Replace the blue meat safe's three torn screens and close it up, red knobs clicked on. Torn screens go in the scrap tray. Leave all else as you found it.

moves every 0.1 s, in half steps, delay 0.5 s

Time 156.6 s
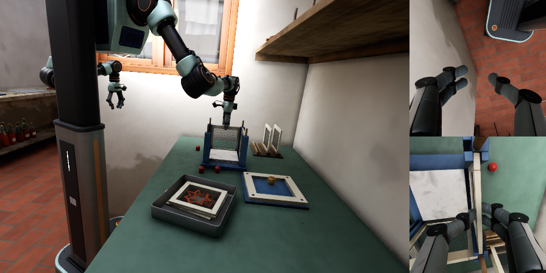C517 R533572531502599515508484598001t500491644i512510646m488510646e493513453 L367563579499600503458502409032t500525645i512476647m488476647e321523515

R499466483501522492500
R499474477502530493500t500493501
R503480476503534495500t500496501m500503500
R511484475503536497500i500502500
R521486475501536502500i500501500
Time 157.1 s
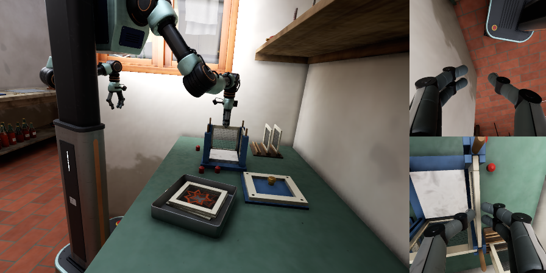C517 R533567531502599515508485598008t500488645i512513646m488513646e495511451 L367563579499600503458502409032t500525645i512476647m488476647e321523515

R534486472500536506500t500499500
R542486472498534510500
R546486474499534511500
R547488476499536508500
R542492478500534503500
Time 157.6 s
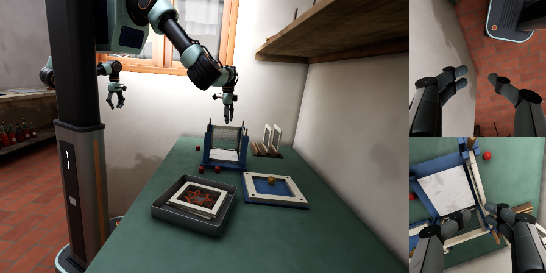C517 R535560525512598515534482592022t500480646i512519646m488519647e499503442 L367563579499600503458502409032t500525645i512476647m488476647e321523515

R534494482499536498500
R528496484498534494500
R528498484496536493500
R530500485498536494500
R532500486499536496500
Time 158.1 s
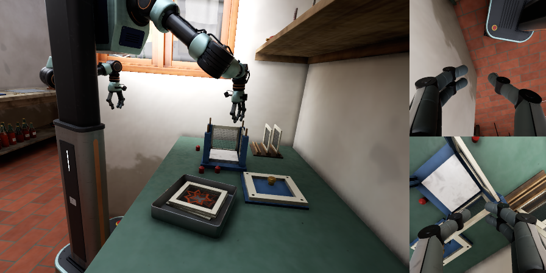C517 R546558518508599511564487576023t500479646i512519646m488519647e507493440 L367563579499600503458502409032t500525645i512476647m488476647e321523515

R538498486499532498500
R538498486497530503500
R532498488498524504500
R522498492501514504500
R510496497
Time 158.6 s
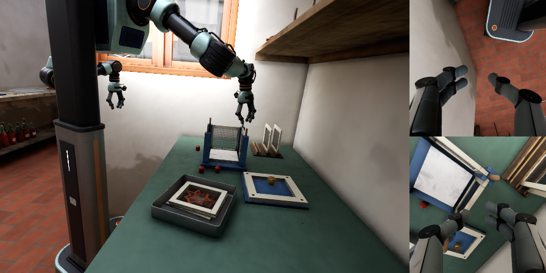C517 R556557514514599505585485551023t500479646i512519646m488519647e508492442 L367563579499600503458502409032t500525645i512476647m488476647e321523515

R502496499500502500500
hold
hold
B500500501
B507500511
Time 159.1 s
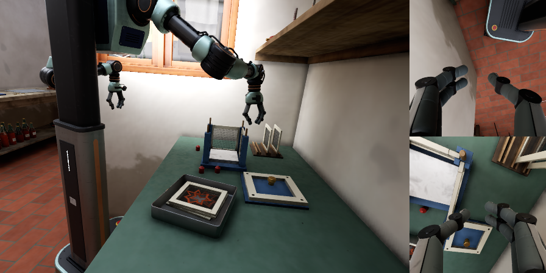C517 R565558510512599501595488529023t500479646i512519646m488519647e510494447 L367563579499600503458502409032t500525645i512476647m488476647e321523515

B519499528
B529499542
B531500544
B525500535
B514500519
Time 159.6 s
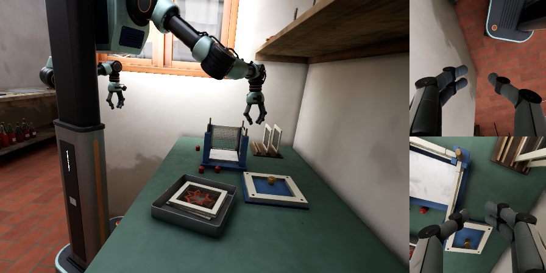C517 R566557511512599501595488528023t500479646i512519646m488519647e510494447 L367563579499600503458502409032t500525645i512476647m488476647e321523515

B509499514
B515497525
B525495540
B530495545
B526496537
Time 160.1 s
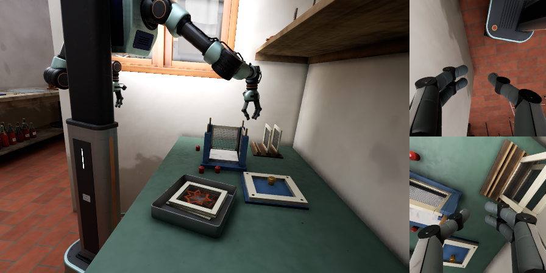C517 R568558546512599502591489540023t500479646i512519646m488519647e520494475 L363564587499600502470502405032t500525645i512476647m488476647e325523517

B514498519
hold
R488484474
hold
hold
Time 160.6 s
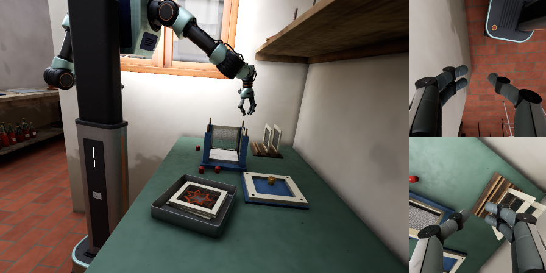C517 R567557570512599504586487550023t500479646i512519646m488519647e528494498 L357563589499600504481503402032t500525645i512476647m488476647e329523518

hold
hold
hold
hold
hold
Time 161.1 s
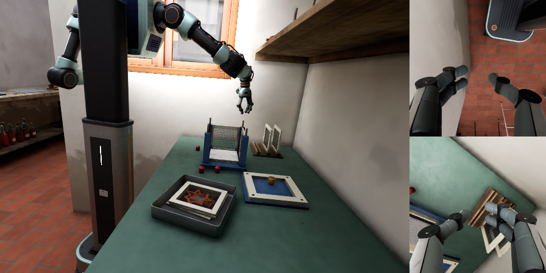C517 R566556579512599504584488553023t500479646i512519646m488519647e530493504 L356563591499600503485503401032t500525645i512476647m488476647e330522518

R510498489500508500500
R529506487500516500500 L498500501
R549510482501524497500
R565512473500530496500
R569514464501534497500
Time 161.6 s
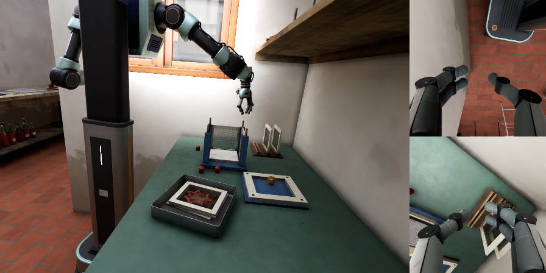C517 R566558582511599504584488553023t500479646i512519646m488519647e530494505 L357563593498600502485502401032t500525645i512476647m488476647e330523519

R570514460503536497500
R569512458502538495500
R565514459502538495500
R556514464505534496500
R548512465505532496500
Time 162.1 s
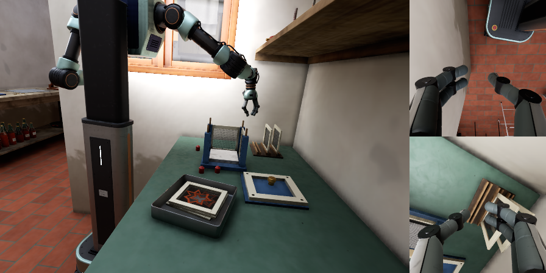C517 R576560577513599502592487538023t500479646i512519646m488519647e531493506 L357563593499600503485502401032t500525645i512476647m488476647e330523519

R533510472503524497500
R520508480501516497500
R508504488
hold
hold
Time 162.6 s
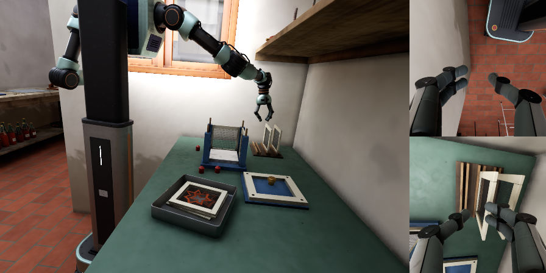C517 R595565566516599499599484505023t500479646i512519646m488519647e532492510 L357563593499600503485502401032t500525645i512476647m488476647e330523519

hold
hold
hold
R498496501
R499494503
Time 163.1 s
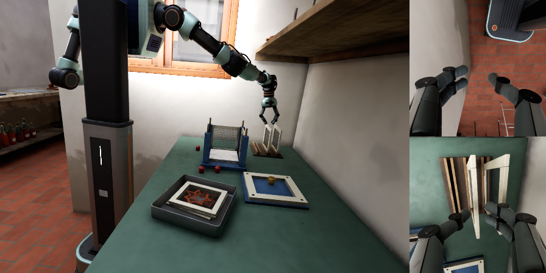C517 R601567562517599498598483492023t500479646i512519646m488519647e532491511 L357563593499600503485502401032t500525645i512476647m488476647e330523519

hold
hold
R497498497
R497500497t500503500i500497500m500497500
R497514499502502499500t500509497i500494498m500494498
R498530501t500504500i500497500m500497500
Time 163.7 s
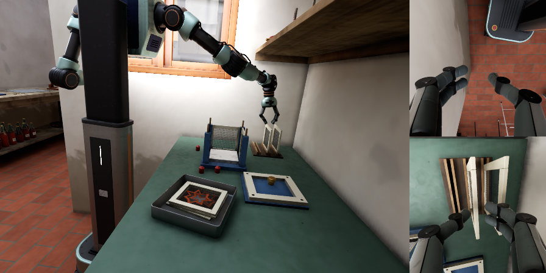C517 R601566563517598499598483492023t500479646i512519646m488519647e532492512 L357563593499600503485502401032t500525645i512476647m488476647e330523519

R496538502t500504500i500496500m500495500
R498532501t500502501
R497518499t500504500i500496500m500496500
R497502499t500504500i500496500m500495500
Rt500504500i500496500m500495500
Rt500499500i500496500m500499500
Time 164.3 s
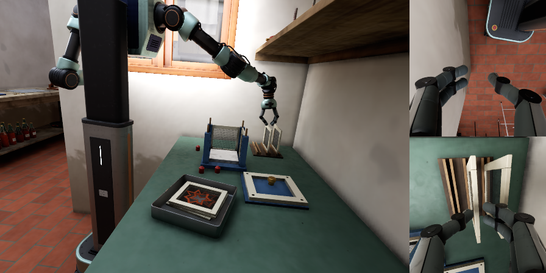C517 R601570562517599499598483491013t500485644i512515646m488515646e531493514 L357563593498600503485502401032t500525645i512476647m488476647e330523519

Rt500506498i500496499m500495498
Rt500520489i500486493m500484492
R497494499t500532479i500477487m500475486
R499476498t500534476i500474485m500472484
R497456499t500533477
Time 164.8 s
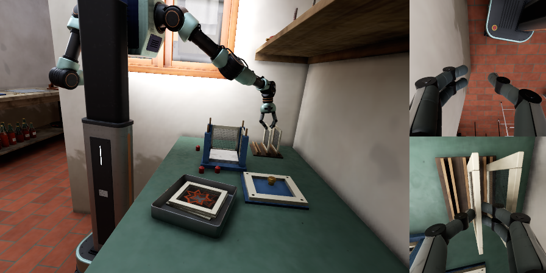C517 R601575563517598499598483491006t500488646i512511646m488511647e530495517 L357563593499600503485502401032t500525645i512476647m488476647e330523519

R490452502498490501500t500532478
R484458507499478503500
R479470512498470505500
R476480515498466505500
R476484515500464504500
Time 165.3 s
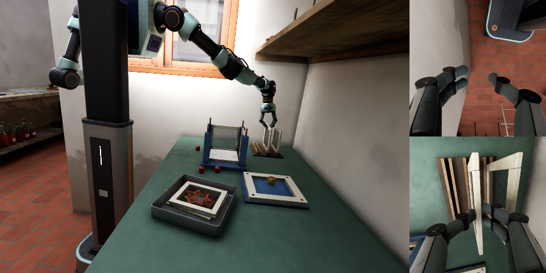C517 R601574563517598499598483491001t500491644i512509646m488509646e530495516 L357563593498600503485502401032t500525645i512476647m488476647e330523519

R478484514500462504500
R477486513499462503500
R475486513501462502500
R475486512501462502500
R475486512501462502500
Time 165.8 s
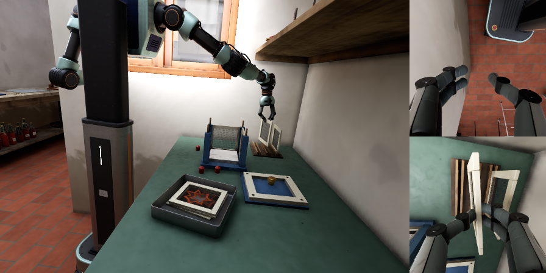C517 R597565566515599501598485511001t500491644i512509646m488509646e532491511 L357563593498600503485502401032t500525645i512476647m488476647e330523519

R473486512500462500500
R473486512500462500500
R471486513500464500500
R470486511500464500500
R467484510502462499500
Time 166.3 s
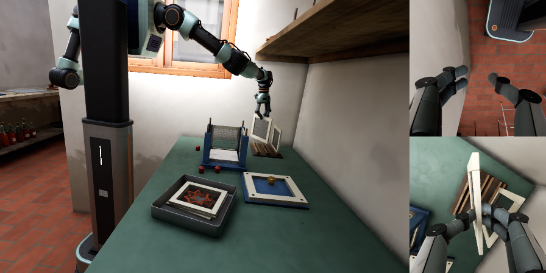C517 R591562570511599505588488545001t500491644i512509646m488509646e533490508 L357563593499600503485502401032t500525645i512476647m488476647e330523519

R466484511502462499500
R464484512502462499500
R461484511500462500500
R457486511500462500500
R455484512500462500500
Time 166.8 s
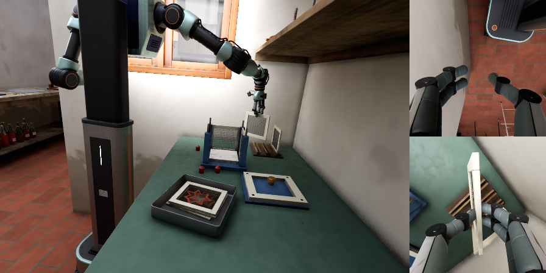C517 R584559574509599509567488573001t500491644i512509646m488509646e534488504 L357563593498600503485502401032t500525645i512476647m488476647e330523519

R456482509499464503500
R451480509499462503500t500531479i500474485
R451480509499462503500
R451478507499462503500
R450476505499462503500
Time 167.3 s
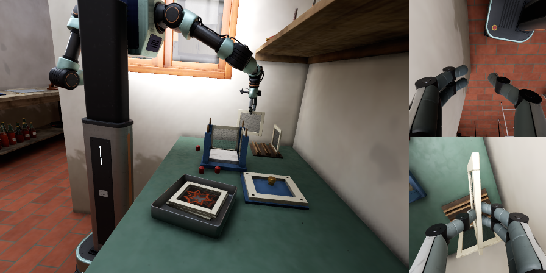C517 R574556577506599512536487592001t500491644i512509646m488509646e535484501 L357563593498600503485502401032t500525645i512476647m488476647e330523519

R450476505499464503500
R452474504499462503500
R452474502497462503500
R454472501497462503500
R454470501499462503500
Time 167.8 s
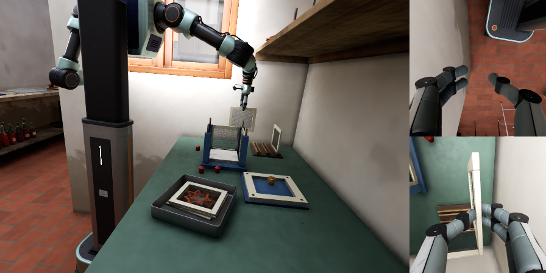C517 R562551580499599512502488599001t500491644i512509646m488509646e536482499 L357563593498600503485502401032t500525645i512476647m488476647e330523519

R456468500499464503500
R458468499499462503500
R461468500499462503500
R461466500499462503500
R462466498499464503500
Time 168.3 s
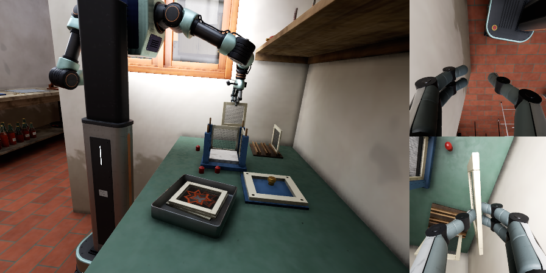C517 R549545581493599509467490594001t500491644i512509646m488509646e537479499 L357563593498600503485502401032t500525645i512476647m488476647e330523519

R463466495501462502500
R464466494502462504500
R463466495502464504500
R463464495503464501500
R463466495503462503500
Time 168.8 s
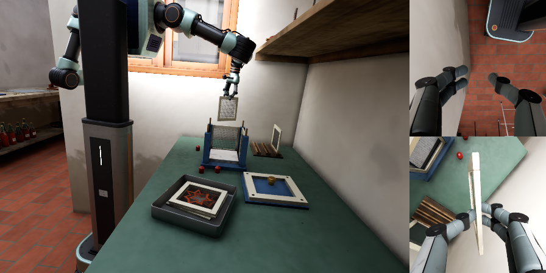C517 R538537582489599505437489577001t500491644i512509646m488509646e538478500 L357563593498600503485502401032t500525645i512476647m488476647e330523519

R464466492503462503500
R462468493503462503500
R461468491503462503500
R460470490506464504500i500473484
R459470488506466504500
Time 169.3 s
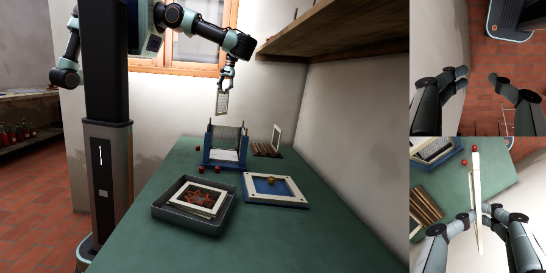C517 R529528581486599501414487550001t500491644i512509646m488509646e539474501 L357563593498600503485502401032t500525645i512476647m488476647e330523519

R461472487503468503500
R469480490503474503500
R479486492503482503500
R489492494501492502500
hold
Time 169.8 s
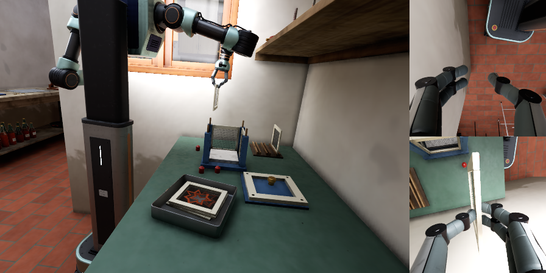C517 R519520579483599500403483516001t500491644i512509646m488509646e541469501 L357563593498600503485502401032t500525645i512476647m488476647e330523519

hold
hold
B497500499
B487498495
B473497490
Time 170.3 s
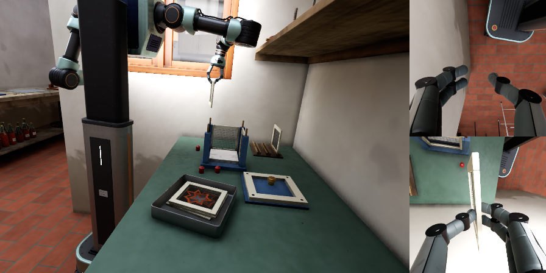C517 R512516577481598499402481495001t500491644i512509645m488509646e542462500 L357563593499600503485502401032t500525645i512476647m488476647e330523519

B459496484
B449495481
B441494478
B441494477
B441494477
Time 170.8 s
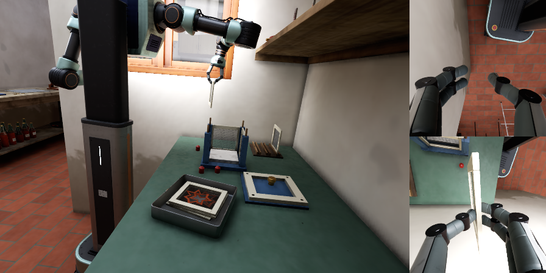C517 R512516576481598498402481496001t500491644i512509646m488509646e542463498 L357564592499600502484502401032t500525645i512476647m488476647e330523517

B447494480
B455495483
B468497487
B481498492
hold
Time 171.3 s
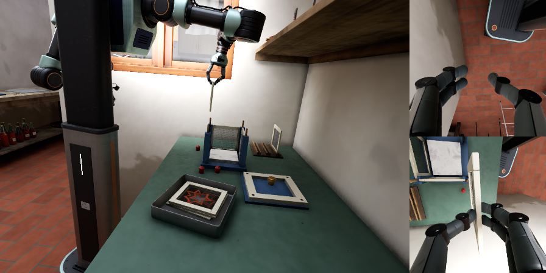C517 R511515538481598501402481503001t500491644i512509645m488509646e535462460 L358563566499600503477503403032t500525645i512476647m488476647e325523495

hold
hold
hold
hold
hold
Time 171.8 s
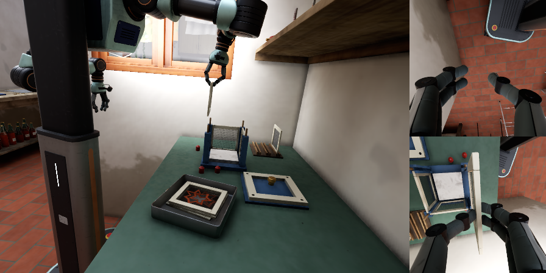C517 R509515509481598502402481509001t500491644i512509645m488509646e528463432 L357563547499600504471503404032t500525645i512476647m488476647e321523478

R495508492 B500500500
R497522495502500499500
R499526498
R497520499
R496512498
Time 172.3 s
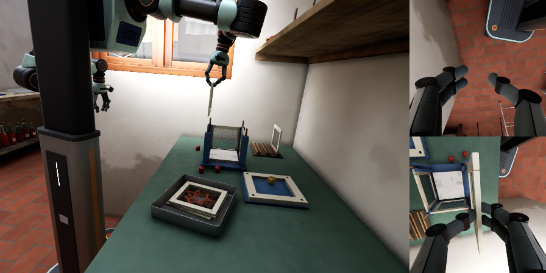C517 R510516512481598501402481509001t500491644i512509645m488509646e529463432 L358563549499600503471502404032t500525645i512476647m488476647e321523479

hold
hold
hold
hold
Rt500531480m500472484
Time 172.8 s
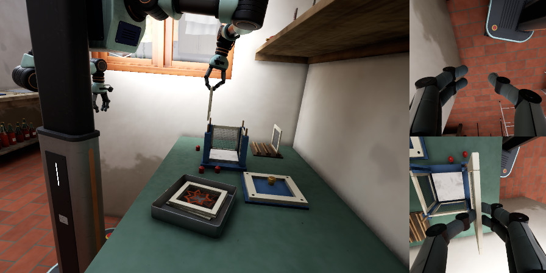C517 R509521511481598502402481509001t500491644i512509645m488509646e529457431 L358563549499600503471502404032t500525645i512476647m488476647e321523479

R499504498501500497500e497540499
R498514501500500496500e482602502
R499522506498500494500
R499534503
R497544499
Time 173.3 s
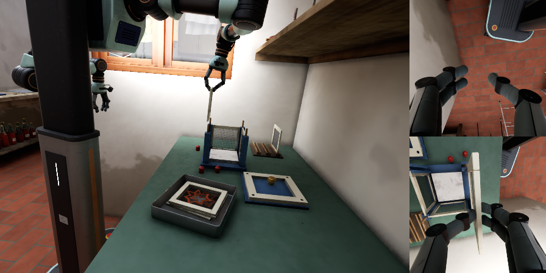C517 R509522511481598502402481509001t500491644i512509645m488509646e529457431 L358563548499600503471502404032t500525645i512476647m488476647e321523479

R496540498
R497532499
R497526499
R496522498
R498512497
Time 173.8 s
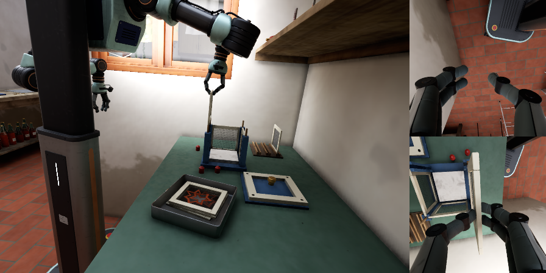C517 R510527512484599501402484509001t500491644i512509645m488509646e524478432 L358563548499600503471502404032t500525645i512476647m488476647e321523478

hold
hold
hold
R497518499
R497542499
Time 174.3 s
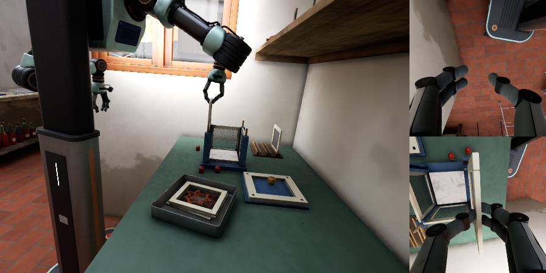C517 R510536512484599501402484509001t500491644i512509645m488509646e519489432 L357563548499600503471502404032t500525645i512476647m488476647e321523478

R497568499
R497584499
R497592499
R497592499i500472483
R497578499
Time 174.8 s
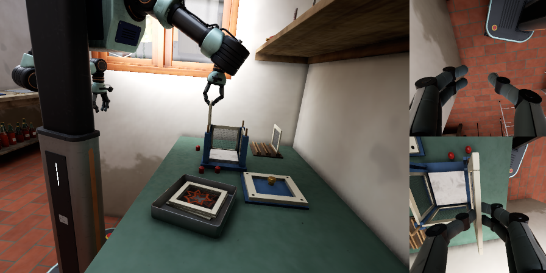C517 R510540511485599501402484509001t500491644i512509645m488509646e518490432 L357563548499600503471502404032t500525645i512476647m488476647e321523478

R498562497
R499540498
R499524498
R497512499
hold
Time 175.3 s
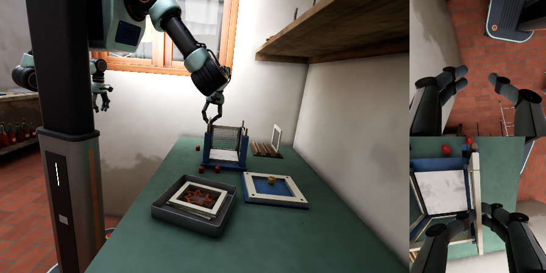C517 R510563512484599501402484509001t500491644i512509645m488509646e503508433 L357563548499600503471502404032t500525645i512476647m488476647e321523478

hold
Rt500524487i500478488m500478489
R499496498t500509496i500492497m500492497
R499494498t500499500i500501500m500501500
R500488500
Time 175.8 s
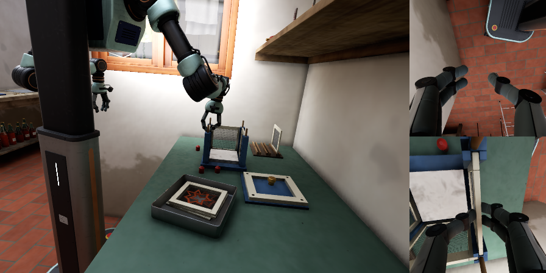C517 R510572511485599501402485509001t500491644i512509645m488509646e496513435 L357563548499600503471502404032t500525645i512476647m488476647e321523478

R499470498t500499500i500501500m500501500
R500454500500502500500t500501499i500499499m500499499
R509454499499514498500t500496499i500504499m500505499
R522460501498528494500t500492500i500508500m500509500
R529472501497536492500i500509500m500509500
R532482499497540492500t500495501i500507500
R532490499500540493500t500498501i500502501m500501500
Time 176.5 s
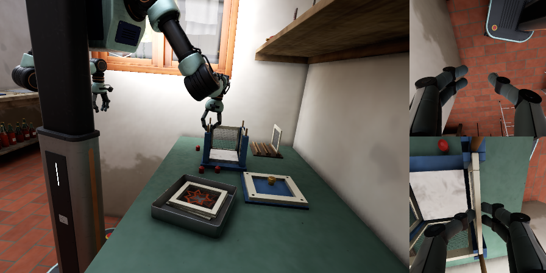C517 R510569511485599501402485509006t500488645i512511646m488511646e498512434 L357563548499600503471502404032t500525645i512476647m488476647e321523478

R531492497500538493500m500499500
R530494495500538493500i500498500m500498500
R530494495500538493500
R530494495500538493500i500499500
R532496494500538493500
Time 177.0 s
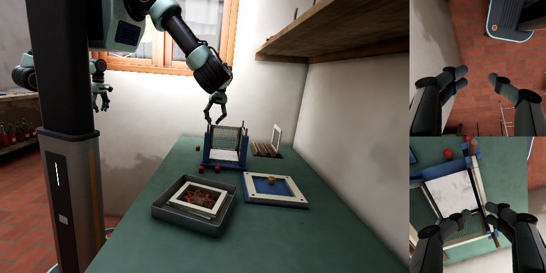C517 R516560512490599503406490534023t500481645i512520646m488521647e506505432 L357563548499600503471502404032t500525645i512476647m488476647e321523478

R532496494501538494500
R532496491503538493500
R532498491503538493500
R532500491503538493500
R534498490503538493500
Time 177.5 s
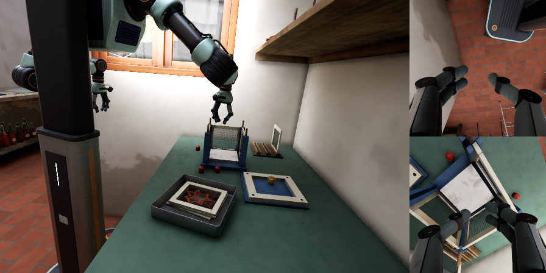C517 R525559511498600505424495565023t500480646i512520646m488520646e510499430 L357563548499600503471502404032t500525645i512476647m488476647e321523478

R534498490503538493500
R535500488504538495500
R535502488504538495500
R536502486504538495500
R536502486504538495500
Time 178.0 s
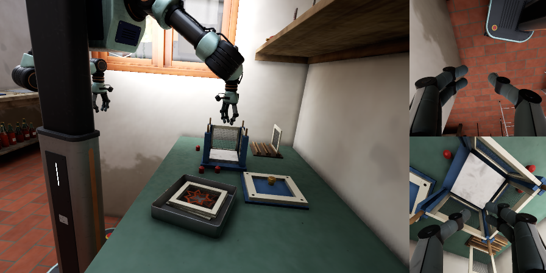C517 R534559509506600506452497587023t500480646i512520647m488520646e514494428 L358563548499600503471502404032t500525645i512476647m488476647e321523478

R536502486506538494500
R538504485506538494500
R539504483506538494500
R539502483506538494500
R538504481506538494500
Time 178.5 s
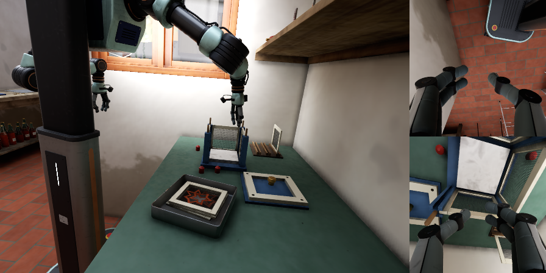C517 R545560506512599506486496599023t500480646i512520647m488520646e517489427 L358563548499600503471502404032t500525645i512476647m488476647e321523478

R538504481506538494500
R539504480507538496500
R540502482508536495500
R541502479507536496500
R542502476507538496500
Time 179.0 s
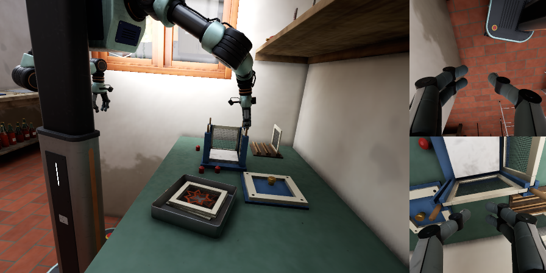C517 R556561502519598505522491597023t500480646i512520647m488520646e518486426 L358563548499600503471502404032t500525645i512476647m488476647e321523478

R540502477507538493500
R540502477507538493500
R540500477508538495500
R541500474508538495500
R541498474508538495500
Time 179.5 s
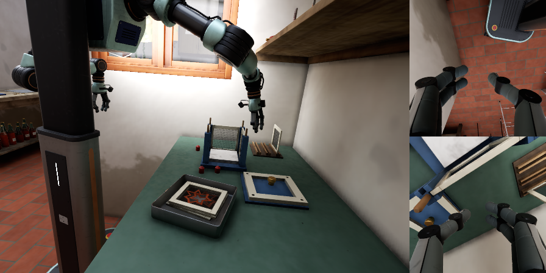C517 R568563497525597503554483583023t500480646i512520647m488520646e519484427 L358563548499600503471502404032t500525645i512476647m488476647e321523478

R541498474507538496500
R540496473506536494500
R540496473507538493500
R537494472508538495500
R534494471508536495500
